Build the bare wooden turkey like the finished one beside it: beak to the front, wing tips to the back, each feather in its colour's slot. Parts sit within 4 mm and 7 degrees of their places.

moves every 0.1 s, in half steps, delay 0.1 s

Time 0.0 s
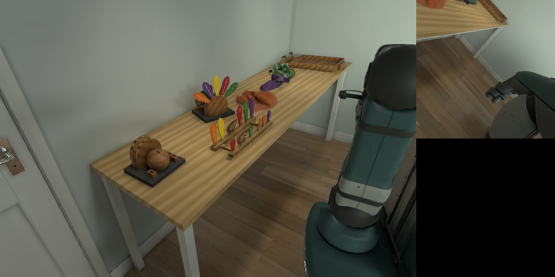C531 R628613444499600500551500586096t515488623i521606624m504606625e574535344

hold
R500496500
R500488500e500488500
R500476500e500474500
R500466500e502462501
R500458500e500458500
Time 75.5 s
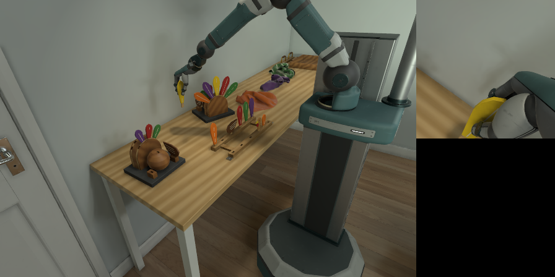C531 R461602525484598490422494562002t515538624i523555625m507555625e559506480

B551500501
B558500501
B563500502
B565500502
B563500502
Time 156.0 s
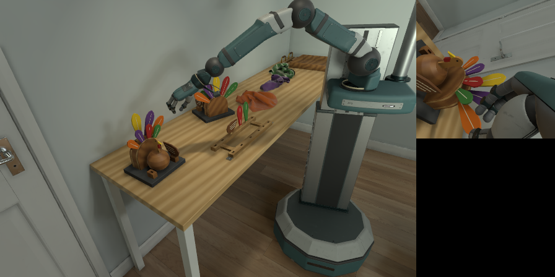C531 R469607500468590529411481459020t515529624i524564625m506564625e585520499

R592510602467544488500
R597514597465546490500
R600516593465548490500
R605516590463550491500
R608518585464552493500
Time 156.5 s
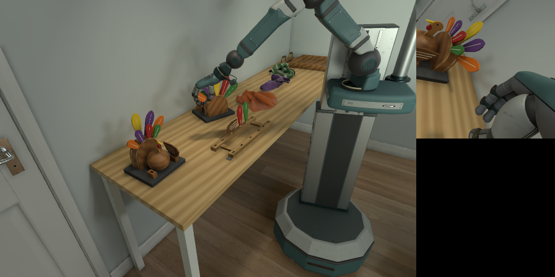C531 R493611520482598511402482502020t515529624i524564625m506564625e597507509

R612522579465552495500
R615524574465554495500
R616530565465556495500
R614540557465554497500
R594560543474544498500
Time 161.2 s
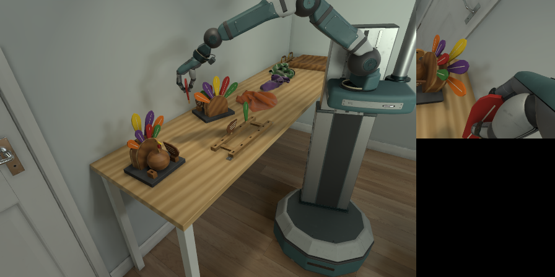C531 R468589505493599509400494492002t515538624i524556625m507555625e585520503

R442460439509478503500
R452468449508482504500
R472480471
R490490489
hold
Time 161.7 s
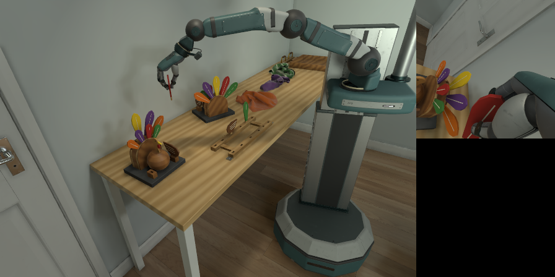C531 R455581493490598515403494477002t515538624i524556625m507555625e576533499

hold
hold
B506500504
B517500511
B530500519
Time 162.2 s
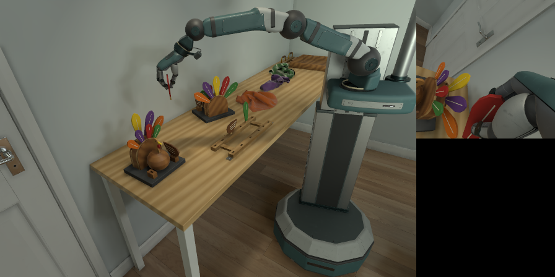C531 R455580491490598514403493476002t515538624i524556625m507555625e576533495

B540501526
R499502496 B550502533
R501500498 B557502537
B563502539
B565502542
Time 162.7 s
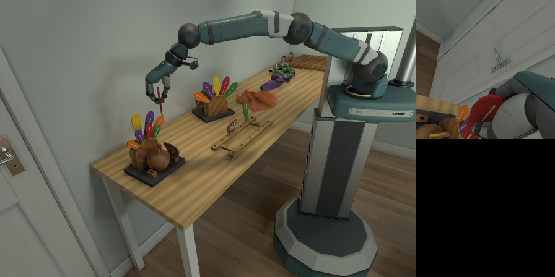C531 R452581444488598513406493466002t515538624i524556625m507555625e571533459

B566503543
B563503541
B560502537
B553502532
B544501528
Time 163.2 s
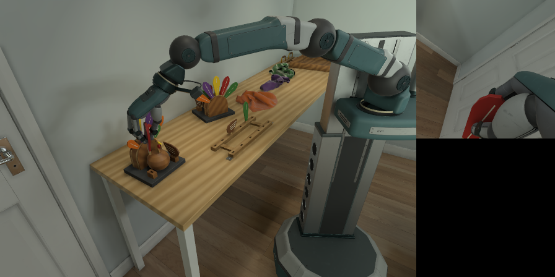C531 R456581381486598511413494452002t515538624i524556625m507555625e571533415

B534501522
B522501514
R500498506 B511501507
B505500498
R500498504 B508500490
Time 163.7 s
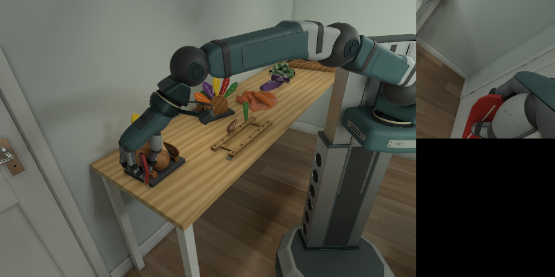C531 R460581356486598511416494447002t515538624i524556625m507555625e573533401

B515500482
R500502492 B523500474
R500502498 B531499466
B538499457
R498500500 B543498451
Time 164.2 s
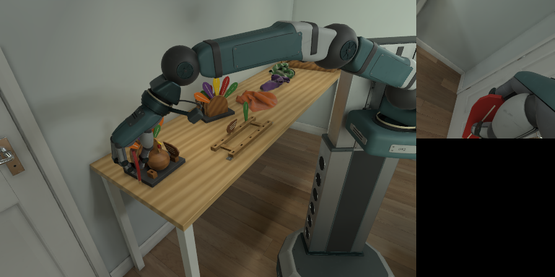C531 R452580362487598512411493455002t515538624i524556625m507555625e568533395

B549498445
B554497440
B559497434
R500502500 B563496430
R499502502500500500500 B567495426
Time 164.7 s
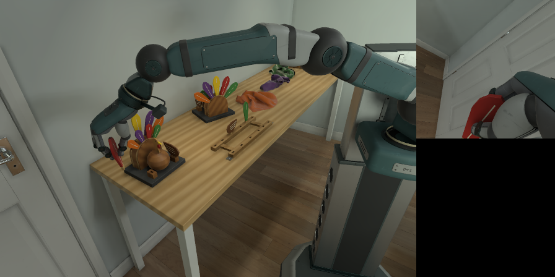C531 R436580377489598514403493475002t515538624i524556625m507555625e555533384

B569495423
B571495422
R500500500 B572494420
B573494419
B573494422
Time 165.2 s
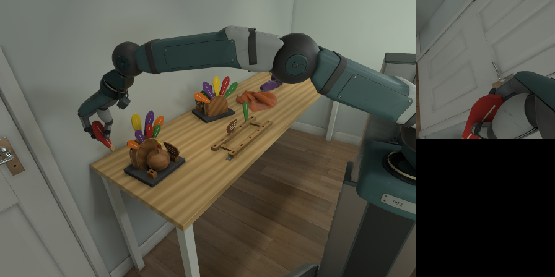C531 R420580404494598517400493504002t515538624i524556625m507555625e535533376

B571494425
B569495425
B568495428
B565495431
B560495435
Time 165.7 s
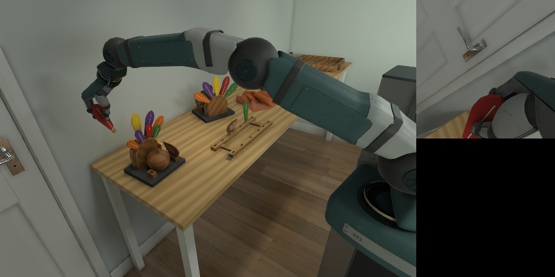C531 R411581432499598518406493532002t515538624i524556625m507555625e514533372

B555496441
B550497447
R500498500 B545497453
R498500499 B539497459
R502500501 B533498466
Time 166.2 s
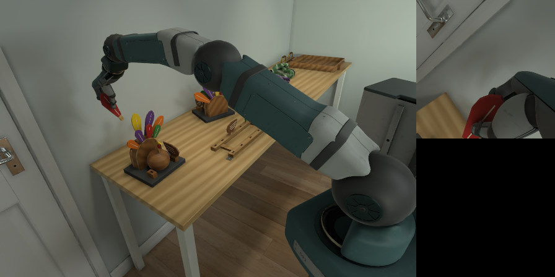C531 R410581454503598518415493552002t515538624i524556625m507555625e500533374

B525498475
R501498498 B518499483
R501498498 B511499490
hold
hold
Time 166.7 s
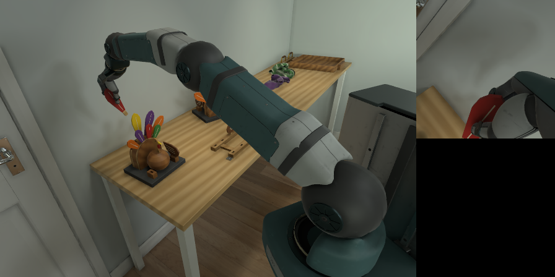C531 R410581461504598517419493558002t515538624i524556625m507555625e494533374

Rt499509497i500497499
hold
hold
hold
hold
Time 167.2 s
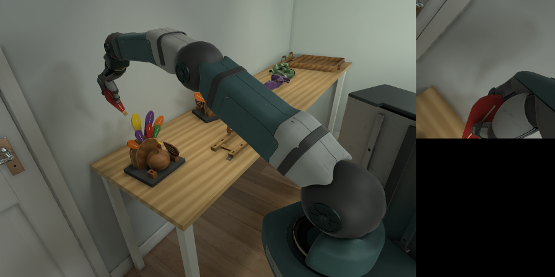C531 R411581462504598517419493558002t515538624i524556625m507555625e494533374

hold
hold
R496522494500498500500 B500500500
R491546490
R488564488501496498500
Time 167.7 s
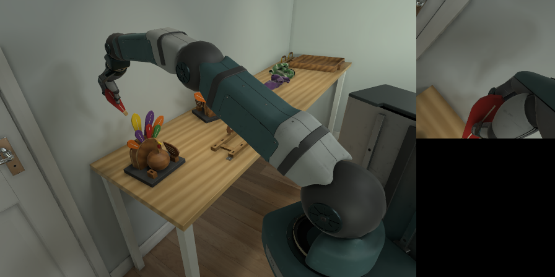C531 R410584461504598517418493558002t515538624i524556625m507555625e494533374

R489572491
R495576496503498499500
R500576500503498499500
R504568506
R509556510
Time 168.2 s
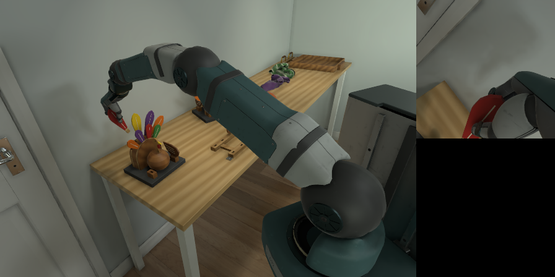C531 R409603460505598518417494555002t515538624i524556625m507555625e492537375

R510540513t501509497
R509530510
R506516507500500500500
hold
hold
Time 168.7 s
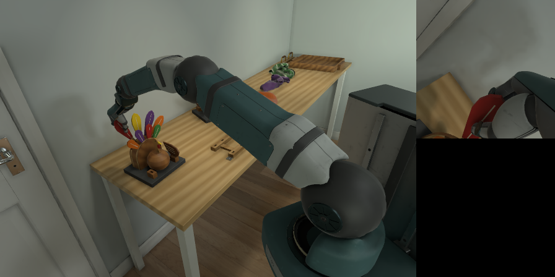C531 R411612463506598519417494556002t515538624i524556625m507555625e492540377

hold
R502506501
R503512503501498498500
R502514505
R502512505
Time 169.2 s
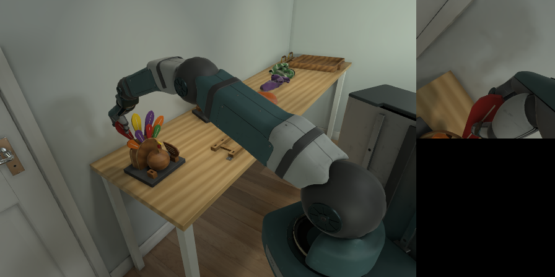C531 R411614463507598519417495555002t515538624i524556625m507555625e492542377

R503508503
hold
hold
hold
hold
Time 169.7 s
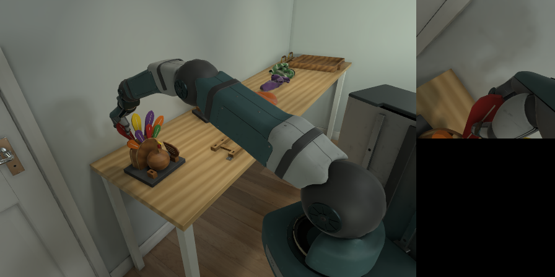C531 R412615464507598520417495555002t515538624i524556625m507555625e492542378

hold
R502506501
R505514504502500501500
R504516506
R504512506
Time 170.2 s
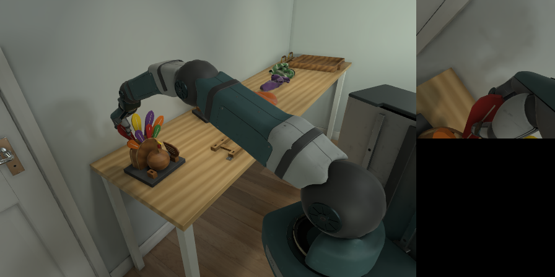C531 R412617465506598520417494555002t515538624i524556625m507555625e492543378

R503508503
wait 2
R500502500
Rt500506498m499496499
Rt500502500i500499500m500499500
Rt500499500i500501500m500501500
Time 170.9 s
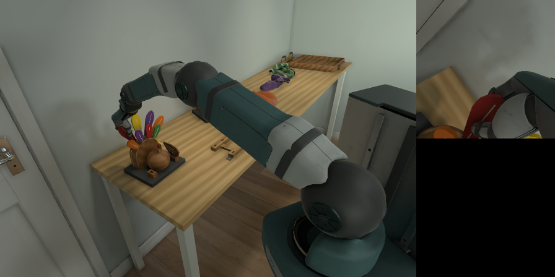C531 R412618465506598521417494555002t515538624i524556625m506555626e492543378

Rt500497500i500503500m500503500
Rt500495500i500505500m500505500
Rt500494499i500506500m500507499
Rt500496500i500504500
Rm500503500
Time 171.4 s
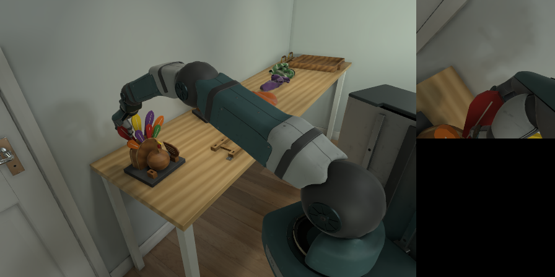C531 R413618465506598520417494555015t515532624i524562625m507562625e492544378

Ri499500500
hold
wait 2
R493474491t500498500i500502500m500501500
R484448480497498501500
R479428472
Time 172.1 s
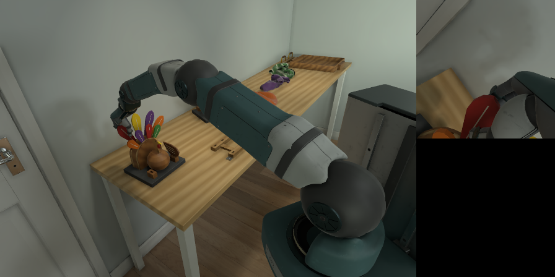C531 R411613463506598520417494555018t515530624i524563625m507564625e492541377

R482418475499498502500m500501500
R504416500504498500500
R533422529509498499500
R562448559514500497500
R582478578516500494500
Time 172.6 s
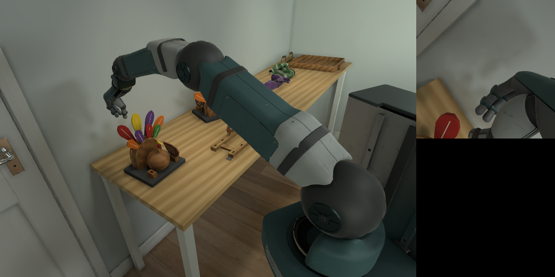C531 R416593467506596526416491553020t515529624i524564625m507564626e497532375

R592500585517502492500
R598510583517502492500
R601514580518502493500
R602518576517504492500
R604520572517504492500
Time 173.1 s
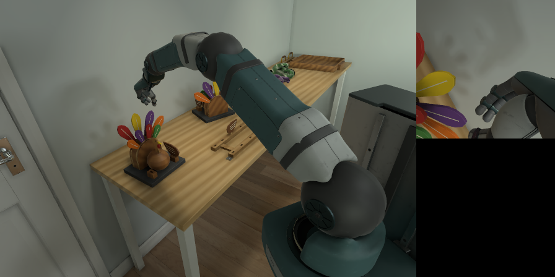C531 R441595489513591540416489553020t515529624i524564625m507564626e507531382

R607522569517504490500
R610524564515504489500
R611526560514504488500
R612528558514504487500
R612530554516504487500
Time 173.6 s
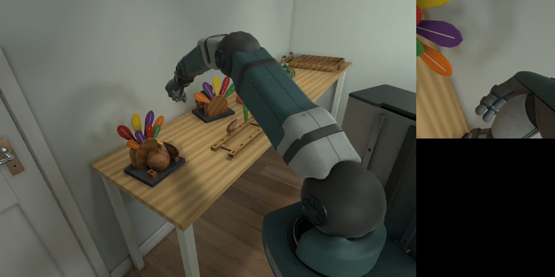C531 R471602506524582551417490554020t515529624i524564625m507564626e517532388

R614534548514506487500
R617540543513506486500
R614548538513506486500
R611554534513506486500
R608564528512506488500
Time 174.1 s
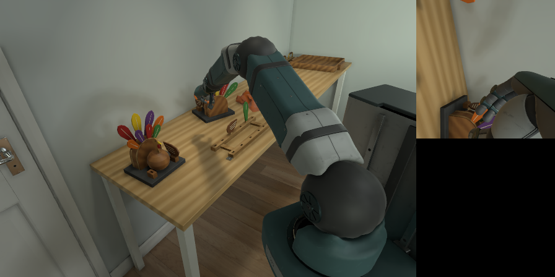C531 R501613518536572560418493557020t515529624i524564625m507564626e527537394

R599574522510504487500
R578586516509504489500
R559592510506502492500
R536586502504502495500
R515576500
